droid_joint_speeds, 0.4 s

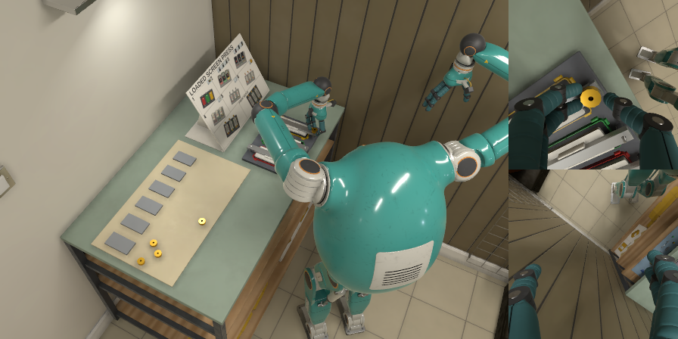R joints -20 109 65 122 -55 106 137, 267 -350 1153, 0 0 -100, 0 100 0, 126, tips 0 -75 146, 12 74 147, -12 74 147. L joints 91 30 -80 77 -94 80 -101, 503 15 859, 0 0 -100, -98 -22 0, 26, tips 0 21 145, 12 -21 147, -12 -21 147. Torso joints 471. Base. Camera -711 571 2262, 60 -15 -79, -23 -97 0

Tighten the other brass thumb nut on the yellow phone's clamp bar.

[0.00, 0.00, 0.00, 0.00, 0.00, 0.00, 0.00, 0.00, 0.000, 0.000, 0.000, 0.000, 0.000, 0.000, 0.000, 0.000, 0.000, -0.02, -0.02, 0.05, -0.03, -0.04, 0.04, 2.15, 0.78, 0.000, 0.002, 0.000, 0.000, 0.000, 0.000, 0.000, -0.002, 0.000, 0.000, 0.000, 0.000, 0.000]
